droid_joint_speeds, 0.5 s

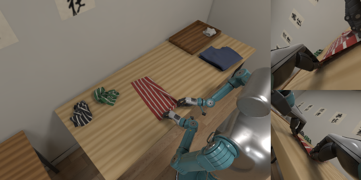R joints 63 44 -113 101 109 45 -45, 481 -86 28, 55 44 -71, 56 44 70, 0, tips 12 40 124, 25 44 124, 5 52 127. L joints 27 13 -72 94 -56 -85 91, 486 67 27, 64 18 -74, -72 -20 -67, 0, tips 15 -41 124, 17 -53 126, 5 -45 123. Torso joints 299. Base. Camera 78 685 1223, 48 -40 -78, -66 -75 -2

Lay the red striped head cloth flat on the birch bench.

[-0.15, -0.03, 0.03, 0.05, 0.02, 0.24, -0.16, 1.00, 0.000, 0.000, 0.000, 0.000, 0.000, 0.000, 0.000, 0.000, 0.000, -0.02, 0.06, -0.07, -0.02, -0.13, 0.06, 0.11, 1.00, 0.000, 0.000, 0.000, 0.000, 0.000, 0.000, 0.000, 0.000, 0.000, 0.000, 0.000, 0.000, 0.000]
